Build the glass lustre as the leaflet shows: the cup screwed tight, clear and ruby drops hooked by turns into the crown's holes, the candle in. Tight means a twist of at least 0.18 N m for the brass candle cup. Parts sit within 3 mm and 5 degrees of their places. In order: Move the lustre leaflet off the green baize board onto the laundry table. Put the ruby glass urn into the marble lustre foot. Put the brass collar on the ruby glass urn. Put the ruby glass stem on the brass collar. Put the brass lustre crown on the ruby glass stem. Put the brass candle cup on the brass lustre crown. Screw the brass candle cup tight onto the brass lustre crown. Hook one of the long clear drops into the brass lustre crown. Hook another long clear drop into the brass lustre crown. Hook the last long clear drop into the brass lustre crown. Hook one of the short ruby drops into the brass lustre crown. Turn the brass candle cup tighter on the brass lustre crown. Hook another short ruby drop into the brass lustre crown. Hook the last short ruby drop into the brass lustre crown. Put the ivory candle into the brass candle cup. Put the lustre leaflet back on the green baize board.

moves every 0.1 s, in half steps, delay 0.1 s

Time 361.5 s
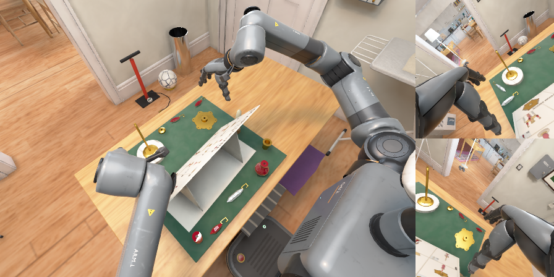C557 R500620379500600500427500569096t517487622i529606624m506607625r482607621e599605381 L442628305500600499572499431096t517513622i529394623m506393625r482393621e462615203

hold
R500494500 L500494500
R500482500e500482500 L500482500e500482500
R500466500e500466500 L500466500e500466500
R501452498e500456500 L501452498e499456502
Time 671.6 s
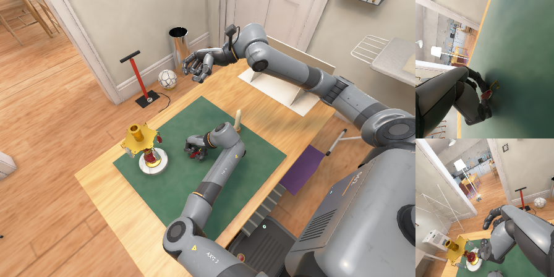C557 R479604375437549440438515577010t517527608i526565609m506543575r487540566e604623376 L477685348466586463572499430005t517470607i525441608m506456569r487460562e480637263

L500472500t500497499m500500497r500499498
L499464502t500498499i500502499m500500499
L500466500m500500501r500499500e490484503
L500478500r500500501
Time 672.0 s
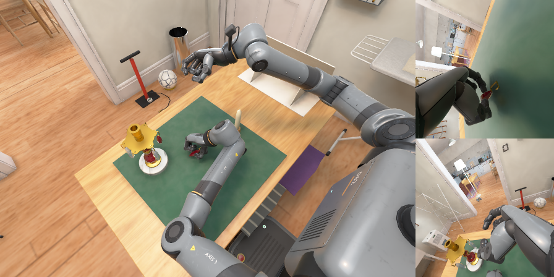C557 R479604375437549440438515577010t517527608i526565609m506543575r487540566e604623376 L477681348466586463572499430005t517470608i525441608m506456566r487459559e479636263

Lm500500502r500500502
hold
hold
L499488487510496497500
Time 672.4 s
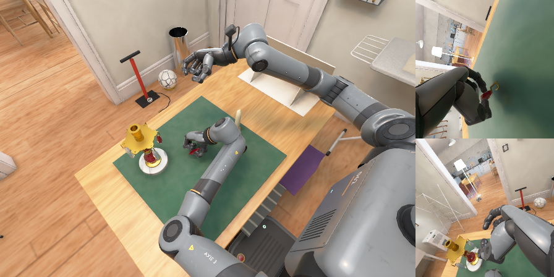C557 R479604375437549440438515577010t517527608i526565609m506543575r487540566e604623376 L477678348466586463572498430006t517470607i525441608m506456568r487459561e478635263

L498474469521488491500
L494458447536480484500
L488444430550472479500
L476442419557464475500
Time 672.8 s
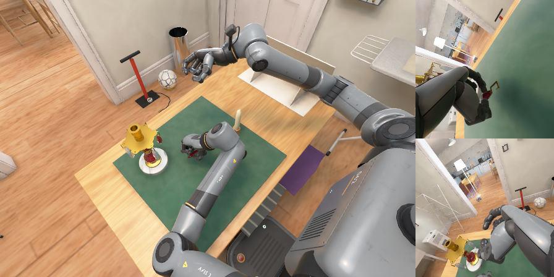C557 R479604376437549440438515577010t517527608i526565609m506543575r487540566e604623376 L477672340477595478579505439006t517470607i525441608m506456569r487459561e475637254

L466448417563460471500t501497499
L454460423563456471500t501496499i500503499m500500499e513528364
L442472427560454471500r500500499
L429486434560450471500t501496499i500504499m500500498r500499498
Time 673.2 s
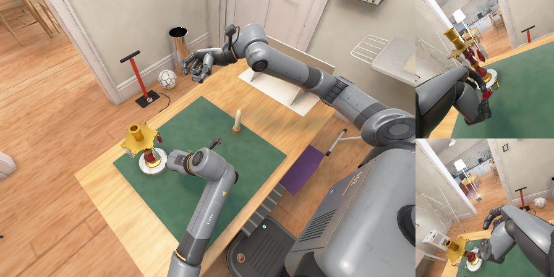C557 R479604375437549440438515577010t517527608i526565609m506543575r487540566e604623376 L469661325499598521595508469005t517470607i525441609m506456568r487459561e475644226

L420498443557448472500m500500498
L412504454553444477500
L407508465551440480500r500500499e554534462
L405506479550436484500e547536496
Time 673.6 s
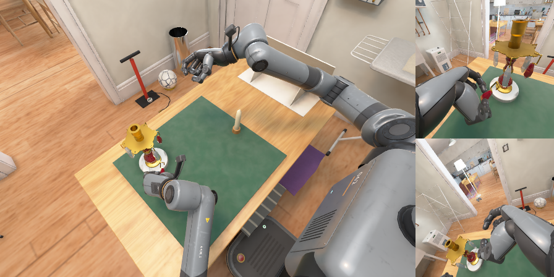C557 R479604375437549440438515577010t517527608i526565609m506543575r487540566e604623376 L451660315501580559599492509005t517470608i525441609m506456566r487458559e486651205

L411498493547434492500e540540531
L435480515540436502500e526538563
L462462532533444509500e512530583
L487458535522458511500e504518577
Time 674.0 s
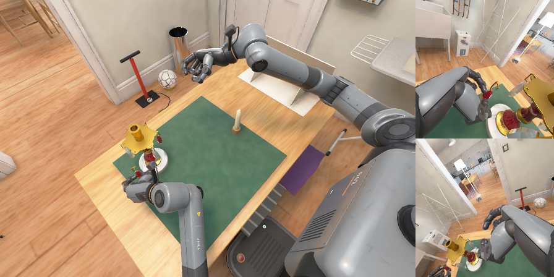C557 R479604375437549440438515577010t517527608i526565609m506543575r487540566e604623376 L433657315472557577585478548005t517470608i525441609m506456566r487458558e494658210

L502466528512472511500e498508558
L504480515
Lt501497499i500502499r500500501
L500498500m500500501
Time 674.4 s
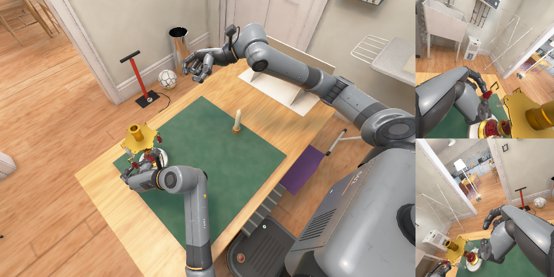C557 R479604375437549440438515577010t517527608i526565609m506543575r487540566e604623376 L432650320455549575577478560005t517470608i525441609m506456566r487458558e494661222

Lm500500502r500501502
hold
hold
L500500503
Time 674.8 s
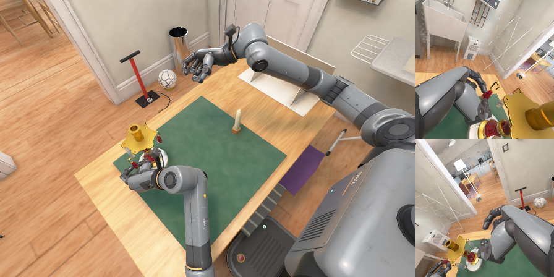C557 R479604375437549440438515577010t517527608i526565609m506543575r487540566e604623376 L432650320456549575577478560005t517470608i525441609m506456568r487459560e494661222

L500498507
L500498510501500498500
L502498511
L502498511501500498500
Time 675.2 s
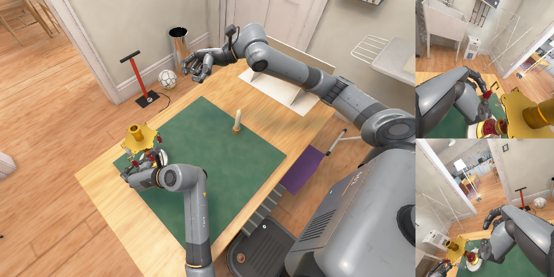C557 R479604375437549440438515577010t517527608i526565609m506543575r487540566e604623376 L432650322456549575577478560005t517470608i525441609m506456568r487459560e494661223

L501498513
L501498513501500498500
L500500510
L502500511
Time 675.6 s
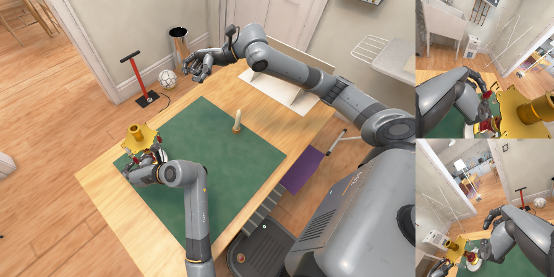C557 R479604375437549440438515577010t517527608i526565609m506543575r487540566e604623376 L433650324456549575577476560005t517470608i525441609m506456568r487459560e493661226

L502498511
L502500511
L501502508
L501504506
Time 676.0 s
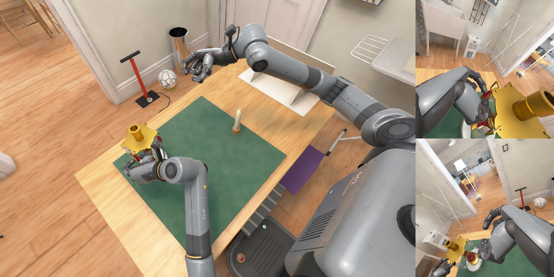C557 R479604375437549440438515577010t517527608i526565609m506543575r487540566e604623376 L433650327456549575577476560005t517470608i525441609m506456568r487459560e493660228

L499504502
L500506500
L501506498
L500504500
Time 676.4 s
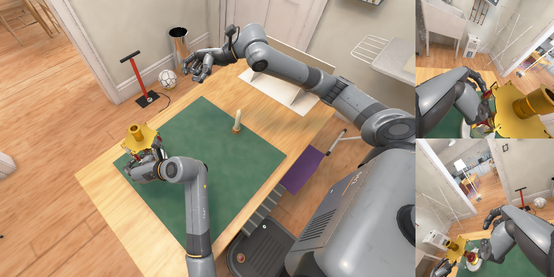C557 R479604375437549440438515577010t517527608i526565609m506543575r487540566e604623376 L433651327456549575577476560005t517470608i525441609m506456568r487459560e493660229

L500502500
hold
hold
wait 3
L500504500
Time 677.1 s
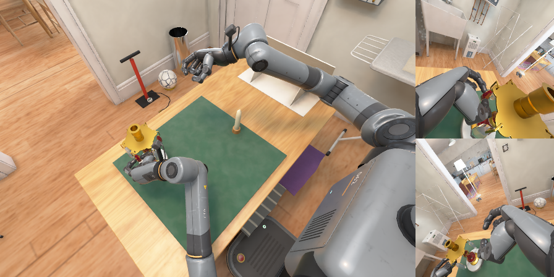C557 R479604375437549440438515577010t517527608i526565609m506543575r487540566e604623376 L433651327456549575577476560005t517470608i525441609m506456568r487459560e494661228

L500508500t501498500m500500501
Lt500499500i500501500m500500501
Lt500501500i500499500m500500499
Li500498500m500500499
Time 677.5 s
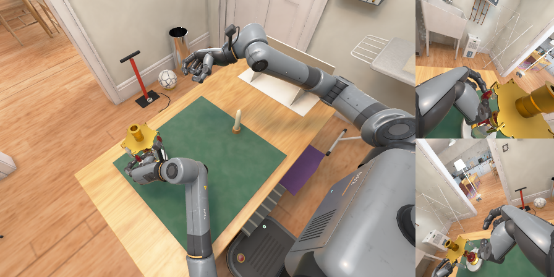C557 R479604375437549440438515577010t517527608i526565609m506543575r487540566e604623376 L433653327456549575577476560006t517470608i525441609m506456569r487459560e494661228

Lt500502500i500498500
Lt500503500i500497500
Lt500503500i500496500m500500501
Lt500501500m500500504r500501503
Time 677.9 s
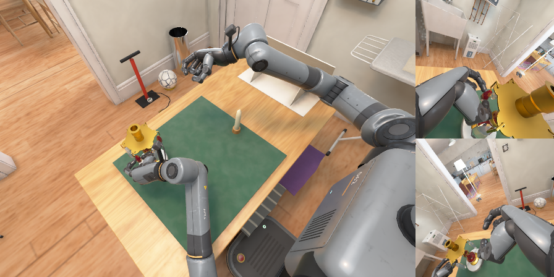C557 R479604375437549440438515577010t517527608i526565609m506543575r487540566e604623376 L433653327456549575577476560010t517473608i525438609m506456568r487459560e494661228

Lm500500505r500501505
Lt500499500m500500505
L498500499500502500500r500500503
L498498496499512502500m500500502
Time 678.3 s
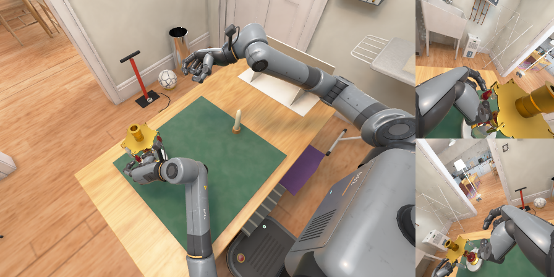C557 R479604375437549440438515577010t517527608i526565609m506543575r487540566e604623376 L433653327457549576577476559011t517473608i526435609m506456573r487460565e494661228

L499498494498526503500r500500501e489492457
L499496492497542505500r500500501
L495496489495554507500
L496496492498548506500e480472429
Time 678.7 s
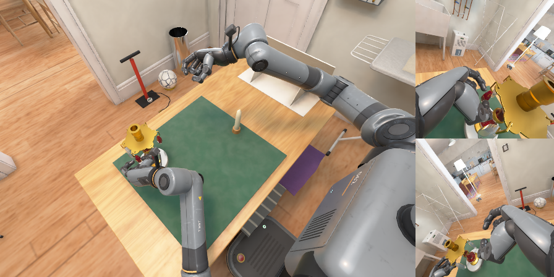C557 R479604375437549440438515577010t517527608i526565609m506543575r487540566e604623376 L433652327474550583589480541011t517473608i526435609m506456574r487460566e492659220

L498498496499536504500
L500498500500520503500
hold
hold
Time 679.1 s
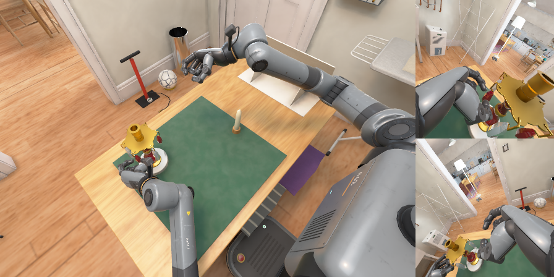C557 R479604375437549440438515577010t517527608i526565609m506543575r487540566e604623376 L433652326491550586597483520011t517473608i526435609m506456574r487460567e489655209

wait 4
L500500500
L500502500
hold
hold
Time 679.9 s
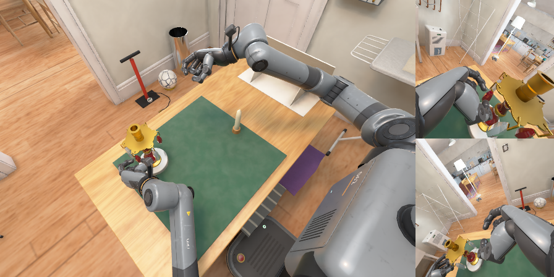C557 R479604375437549440438515577010t517527608i526565609m506543575r487540566e604623376 L433652326491550586596483520011t517473608i526435609m506456574r487460567e489655209

hold
L499500502499504502500
L499500502499508502500t500497500i500503500
L498500499t500495500i499506500
hold
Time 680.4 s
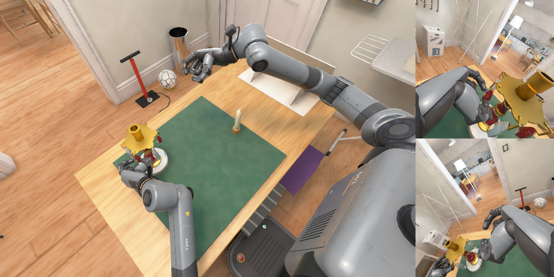C557 R479604375437549440438515577010t517527608i526565609m506543575r487540566e604623376 L433652326493550586597484517010t517472608i526436609m506456574r487460567e488654208

Li499506499
Li499506499
Lt500501500i500503500
Lt501500498i500501499m500500499r500500499
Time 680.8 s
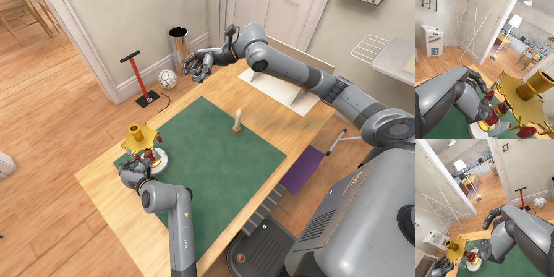C557 R479604375437549440438515577010t517527608i526565609m506543575r487540566e604623376 L433652326494550586597484517003t517469609i525442609m506456574r487460567e488654208

Lm500500497r500500497
Lt501496498i500503498
Lt500496499i500504499m500500497r500500497
L500500500499498502500m500500497
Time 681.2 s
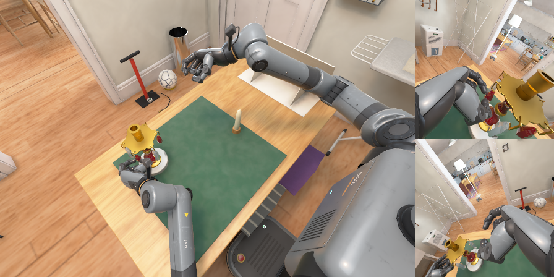C557 R479604375437549440438515577010t517527608i526565609m506543575r487540566e604623376 L433652326494550586597484517004t518470607i525443609m506456572r487460564e488654208

L503500500499488502500t500497499r500499498
L504502501498474499500
L507502500498460499500
L509502501500452500500e519524560
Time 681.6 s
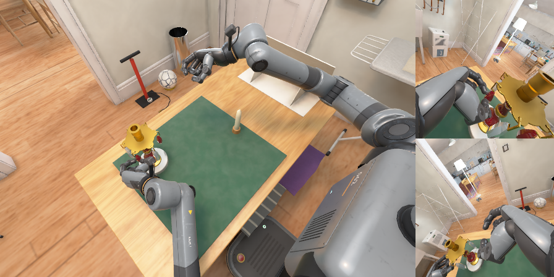C557 R479604375437549440438515577010t517527608i526565609m506543575r487540566e604623376 L433652326486551585595484526004t517470608i525443610m506456569r487459562e490656211

L508502503500456500500
L506500502500466500500
L504500501500482500500
hold
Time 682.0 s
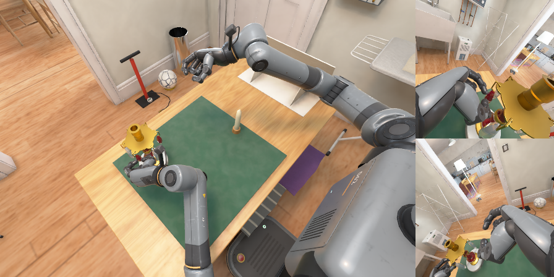C557 R479604375437549440438515577010t517527608i526565609m506543575r487540566e604623376 L434652326461551577583484553004t517470608i525444610m506456569r487459562e493660223

hold
hold
hold
L498500496
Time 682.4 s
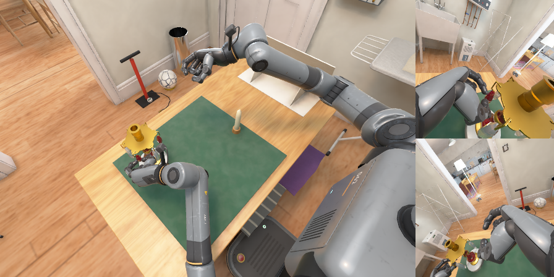C557 R479604375437549440438515577010t517527608i526565609m506543575r487540566e604623376 L434652326459551576582484555004t517470608i525444610m506456569r487459562e494660224

L499500492t501498500i500503499
Lt500499500i500501500
Lt500501500i500499500
Li500498500
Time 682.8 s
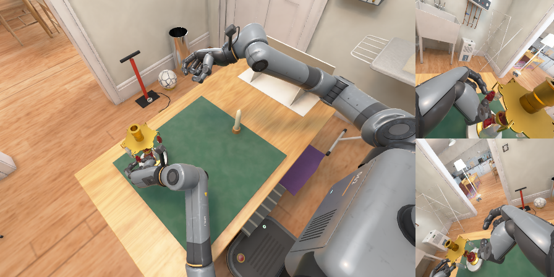C557 R479604375437549440438515577010t517527608i526565609m506543575r487540566e604623376 L434652325459551576582484555004t517470608i525444610m506456569r487459562e494660223

Lt500502500i500497500
Lt500506501i501491500m500500502r500500502
Lt501503500m500500504r500501503
Lt500500499m500500504r500501504
